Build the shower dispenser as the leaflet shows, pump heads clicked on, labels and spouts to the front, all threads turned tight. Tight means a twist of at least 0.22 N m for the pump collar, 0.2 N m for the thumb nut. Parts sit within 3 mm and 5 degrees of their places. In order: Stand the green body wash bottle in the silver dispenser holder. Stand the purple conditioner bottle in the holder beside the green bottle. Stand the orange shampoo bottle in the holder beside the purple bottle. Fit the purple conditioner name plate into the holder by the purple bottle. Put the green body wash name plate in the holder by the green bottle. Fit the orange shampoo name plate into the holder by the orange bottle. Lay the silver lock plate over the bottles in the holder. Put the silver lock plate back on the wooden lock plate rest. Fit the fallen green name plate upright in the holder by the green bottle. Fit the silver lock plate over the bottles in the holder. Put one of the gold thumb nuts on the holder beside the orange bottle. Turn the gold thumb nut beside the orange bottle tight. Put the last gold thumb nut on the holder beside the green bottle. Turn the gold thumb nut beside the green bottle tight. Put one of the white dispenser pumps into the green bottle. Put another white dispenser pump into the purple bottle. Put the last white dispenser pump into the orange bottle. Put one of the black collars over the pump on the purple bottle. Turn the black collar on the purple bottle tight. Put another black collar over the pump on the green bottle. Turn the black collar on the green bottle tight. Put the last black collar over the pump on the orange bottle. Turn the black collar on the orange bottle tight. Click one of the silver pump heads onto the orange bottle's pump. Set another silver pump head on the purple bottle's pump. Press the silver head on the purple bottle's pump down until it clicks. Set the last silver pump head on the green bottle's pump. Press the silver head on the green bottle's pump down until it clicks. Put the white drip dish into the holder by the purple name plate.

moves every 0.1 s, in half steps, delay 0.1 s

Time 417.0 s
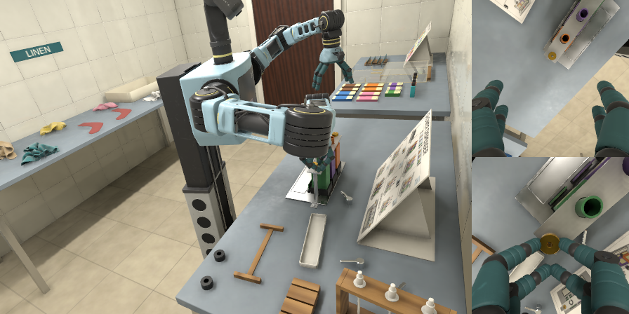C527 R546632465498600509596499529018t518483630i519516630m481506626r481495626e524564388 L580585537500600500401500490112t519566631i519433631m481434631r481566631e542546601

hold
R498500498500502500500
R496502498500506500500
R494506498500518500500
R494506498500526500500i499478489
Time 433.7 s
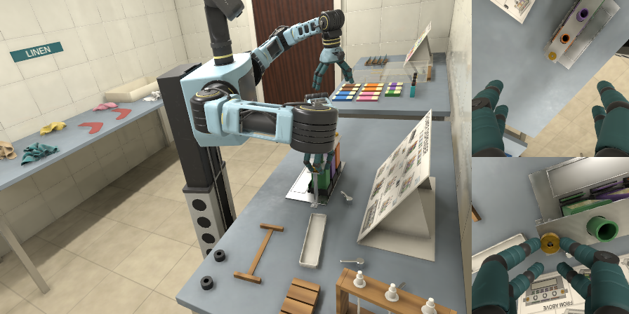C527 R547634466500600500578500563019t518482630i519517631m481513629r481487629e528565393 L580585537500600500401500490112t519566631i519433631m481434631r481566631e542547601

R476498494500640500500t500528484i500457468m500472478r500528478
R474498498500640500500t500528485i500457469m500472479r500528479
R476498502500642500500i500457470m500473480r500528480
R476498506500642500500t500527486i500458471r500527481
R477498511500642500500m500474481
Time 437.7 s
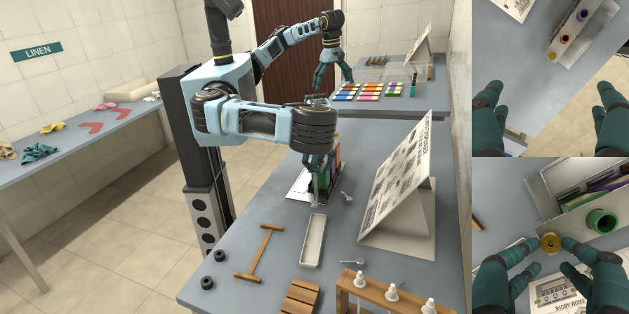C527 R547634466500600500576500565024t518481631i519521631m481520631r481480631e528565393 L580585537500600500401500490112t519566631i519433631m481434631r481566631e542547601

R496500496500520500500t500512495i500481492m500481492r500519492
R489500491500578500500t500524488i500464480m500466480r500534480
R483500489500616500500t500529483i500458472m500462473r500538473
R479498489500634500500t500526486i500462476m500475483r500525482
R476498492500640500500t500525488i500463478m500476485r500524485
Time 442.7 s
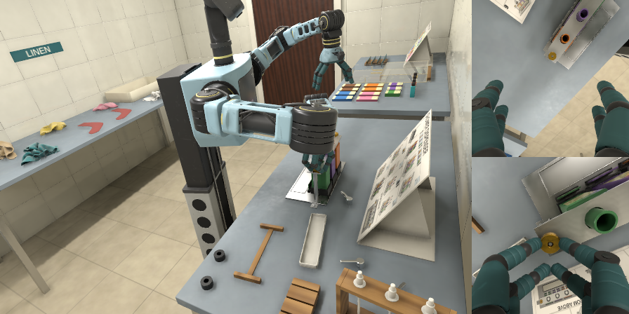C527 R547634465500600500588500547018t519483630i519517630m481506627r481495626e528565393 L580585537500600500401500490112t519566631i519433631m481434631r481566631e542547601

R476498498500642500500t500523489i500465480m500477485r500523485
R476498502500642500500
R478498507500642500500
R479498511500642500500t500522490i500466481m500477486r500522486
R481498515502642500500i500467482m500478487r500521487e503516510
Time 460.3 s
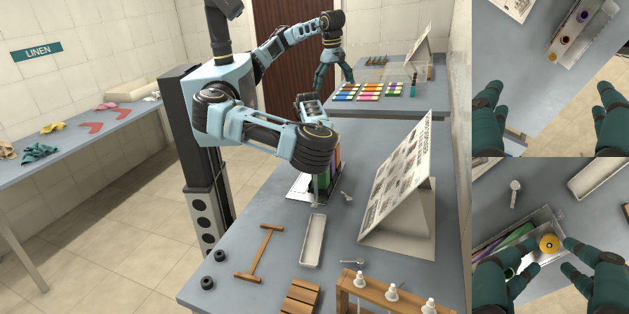C527 R542634473499600500414500449035t518474631i519525631m481522631r481478631e528578398 L580585536500600500401500490112t519566631i519433631m481434631r481566631e543547601

Rt501503500i500498500
hold
hold
Rt500501500
hold
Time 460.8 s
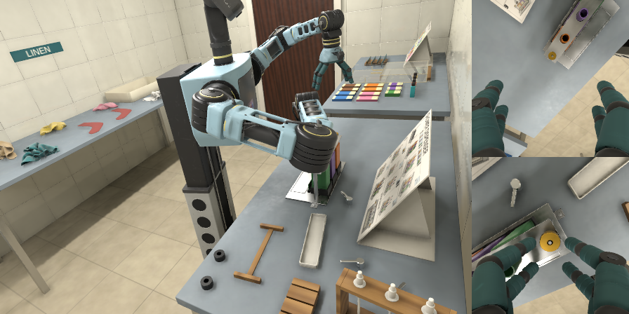C527 R542634474500600500414500449034t519475631i519526631m481524631r481476631e528578398 L580585537500600500401500490112t519566631i519433631m481434631r481566631e542547601

hold
R496498500i500499500
hold
R496498498500492500500
R492500494500458500500
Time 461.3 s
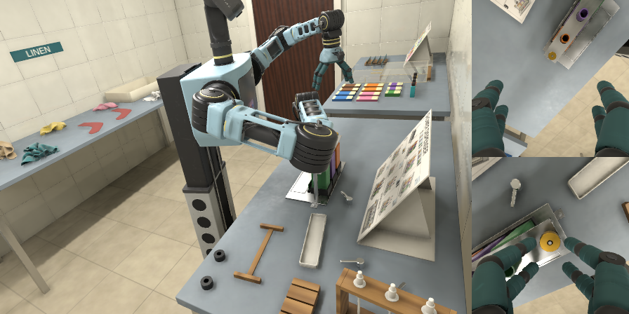C527 R542634474500600500414500449033t519475631i519525631m481524631r481476631e528578398 L580585537500600500401500490112t519566631i519433631m481434631r481566631e542547601

R487500489500416500500
R485500485500384500500
R485498481500370500500
R489498477500366500500
R493498478502364500500
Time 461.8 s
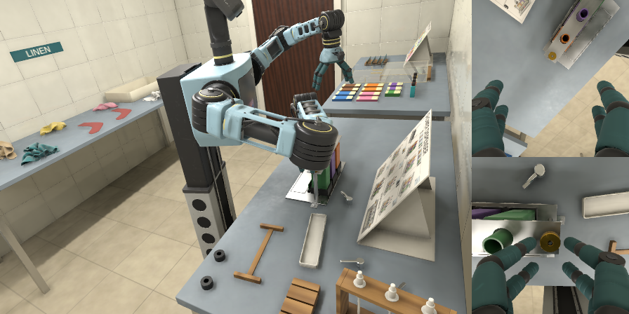C527 R540634471500600500461499408033t519475631i519525631m481524631r481476631e528576396 L580585537500600500401500490112t519566631i519433631m481434631r481566631e542547601

R497498478502362500500
R502500476500362500500
R505500478500362500500
R509500481500362500500t500506500i500494500m500495501r500505501
R511498483500362500500t500511500m500490501r500510501
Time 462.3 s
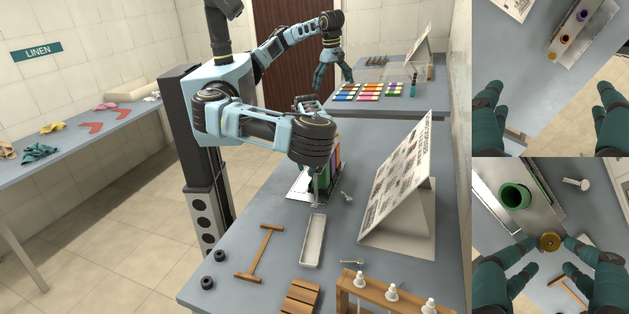C527 R541634467500600500553500415033t519476631i519524631m481524631r481476631e527571393 L580585537500600500401500490112t519566631i519433631m481434631r481566631e542547601

R513498487502370500500t500506500i500494500m500495500r500505500
R511498491500406500500t500505500i500494500m500494500r500506500
R506500494500446500500t499507497i500489496m500490496r500510496
Rt499520491i500470486m500472486r500528486
Rt500530483i500457472m500462473r500538473
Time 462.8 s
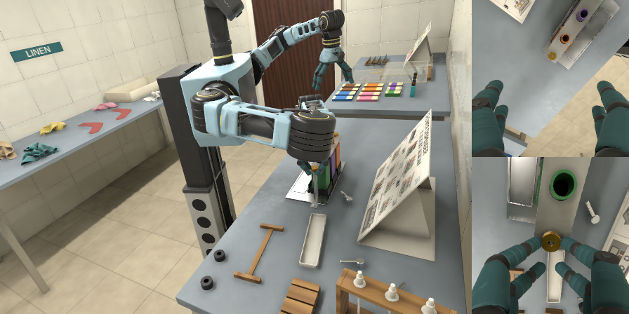C527 R543634465500600500595500469021t519483631i519519632m481511630r481489630e526568391 L580585537500600500401500490112t519566631i519433631m481434631r481566631e542547601

Rt500527486i500461476m500473481r500527481
R498498498t500520490i500469483m500483489r500518489
Rt500521490i500467482m500481488r500519488
R498498498502504500500t500523488i500464479m500478485r500522485
R494498500502524500500t500525487i500462477m500476483r500524483
R492498501500542500500
R492498501500540500500
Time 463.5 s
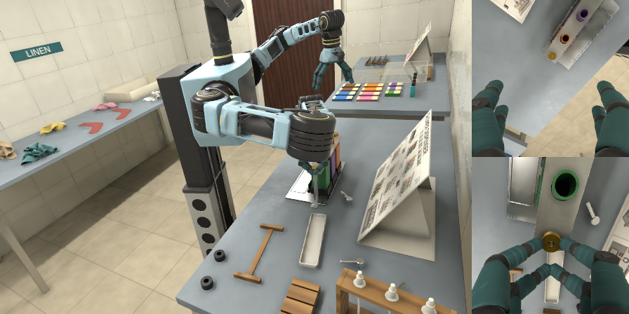C527 R543634465499600500595501468018t518484631i519519631m481505627r481495627e526568391 L580585537500600500401500490112t519566631i519433631m481434631r481566631e542547601

R494498502500526498500
hold
hold
hold
hold
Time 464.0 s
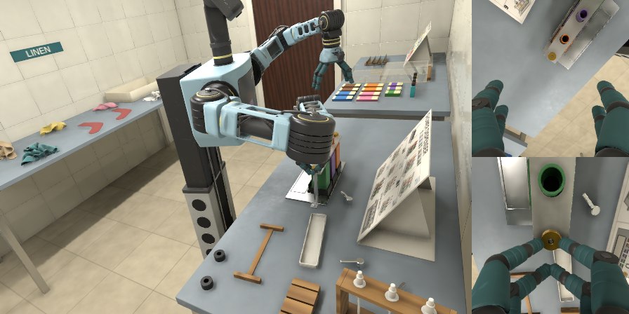C527 R542634465500600500588500452017t518485630i519518631m481505627r481495627e526568391 L579585537500600500401500490112t519566631i519433631m481434631r481566631e542547601

R496498506502536500500e502496502
R491498509502564500500
R493498510500562500500
R497498508500540500500t502524487i499464477
Ri499463477
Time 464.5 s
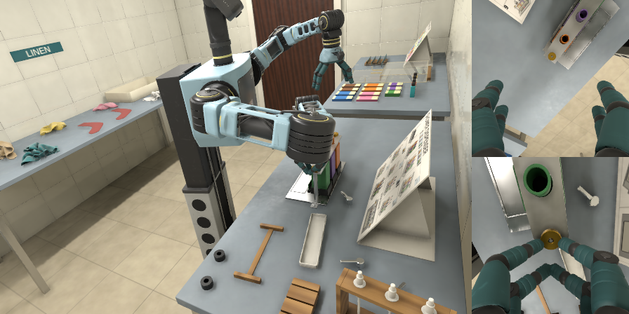C527 R541634465500600500574500433017t517485630i519517631m481505627r481495627e526568391 L579585537500600500401500490112t519566631i519433631m481434631r481566631e542547601

Rt502525487i498463477m500475483r500525483
Rt501526487i498462476m500474482r500526482
Rt501526486i498461475m500474481r500526481
R498498504500520500500i498462475
R496498508500554500500i498462475
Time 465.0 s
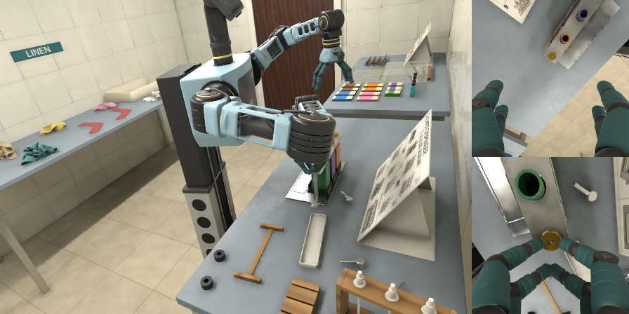C527 R541634466500600500568500427017t518484630i519517631m481505627r481495627e526569392 L579585537500600500401500490112t519566631i519433631m481434631r481566631e542547601

R493498510500566500500i498462475
R496498508500550500500i498462475
Ri498461475
R498498502502512498500i498460474r500527481
Ri498461475
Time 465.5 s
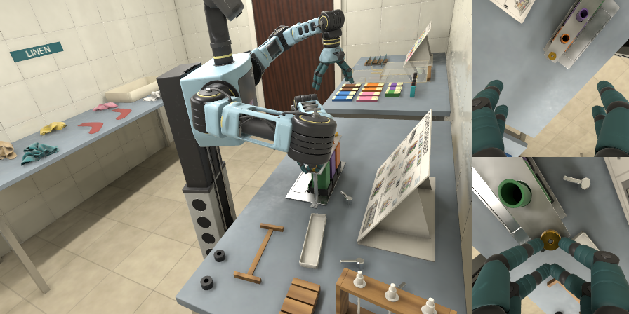C527 R539634467499600499544500410016t518485630i519517631m481505627r481495627e527570393 L579585537500600500401500490112t519566631i519433631m481434631r481566631e542547601

Ri498462475
Ri498462475
Rt500520490i498470483m500479486r500521486
Rt500507497i499489496m500492496r500507496
Rt500499500i500501500m500501500r500499500
Rt500497500i500503500m500503500r500497500
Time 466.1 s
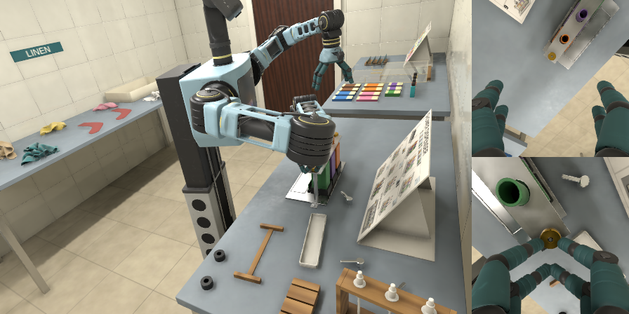C527 R539634467500600500542500409016t518484630i519517631m481505627r481495627e527570392 L579585537500600500401500490112t519566631i519433631m481434631r481566631e543547601

Rt500496500i500504500m500505500r500496500
Rt501492500i500507500m500512502r500488502
R498500500t501492501i500507500m500514503r500486503
Rt500496501i500503500m500512503r500488503
Rt500500501m500508502r500492502
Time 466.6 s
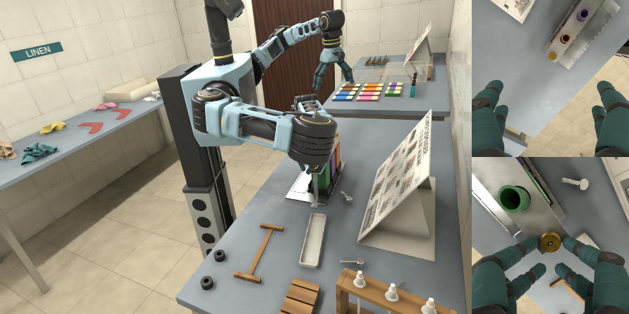C527 R540634468500600500542500409033t519475631i519524631m481516629r481484629e527570393 L580585537500600500401500490112t519566631i519433631m481434631r481566631e542547601

Ri500499500
Rt500501500
hold
hold
R500498494500466500500r500499500
R503498488500434500500
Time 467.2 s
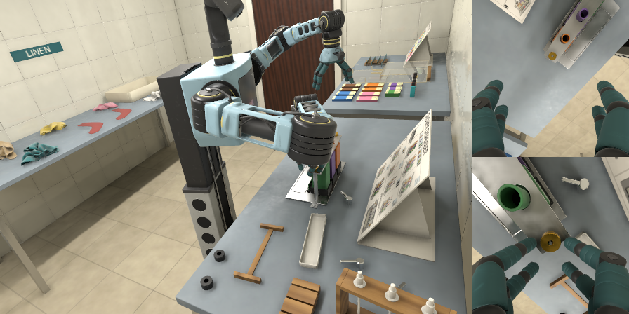C527 R540634468500600500542500409033t519475631i519525631m481524631r481476631e527570393 L580585537500600500401500490112t519566631i519433631m481434631r481566631e542547601

R507500486500408500500m500501500
R511500487500398500500t500506500i500494500m500495500r500505500
R513500489500394500500i500489500m500490500r500510500
R513500491500398500500t500506500i500493500m500494500
R508498493500426500500t500506500i500498500m500496500r500504500
